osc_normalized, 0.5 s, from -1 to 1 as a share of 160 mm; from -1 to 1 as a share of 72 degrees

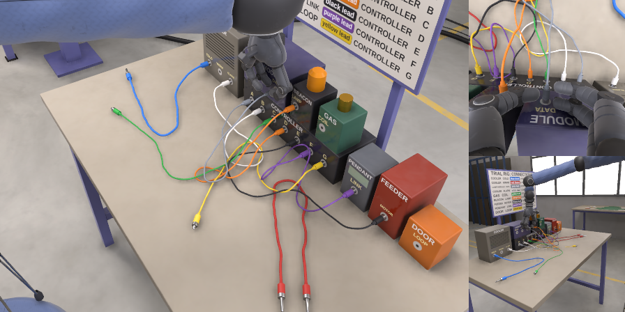R 878 -347 153, 9 -2 -100, 23 97 0, 22, tips 0 -24 159, 15 21 160, -15 22 160. Base. Camera 93 -925 874, 53 47 -70, 66 -75 0

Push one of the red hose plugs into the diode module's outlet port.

[-0.371, -0.220, 0.114, 0.002, -0.001, -0.180, 0.67, 0.000, 0.000, 0.000, 0.000, 0.000, 0.000, 0.000, -0.006, 0.001, 0.000, 0.000, 0.000]
